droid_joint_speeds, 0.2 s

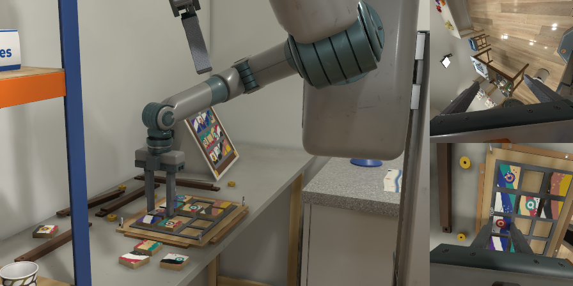R joints 66 48 -91 107 68 -76 -20, 540 -270 31, 0 0 -100, -99 15 0, 49. L joints 157 16 -134 132 150 -99 75, 273 261 519, -41 65 -64, -1 -70 -71, 128. Torso joints 874. Base. Camera 35 999 539, 26 -94 -23, -96 -27 1

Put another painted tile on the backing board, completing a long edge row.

[0.01, 0.00, 0.00, 0.00, 0.01, -0.01, 0.00, 0.50, 0.00, 0.00, 0.00, 0.00, 0.00, 0.00, 0.00, 0.00, 0.000, 0.000, 0.000, 0.00]
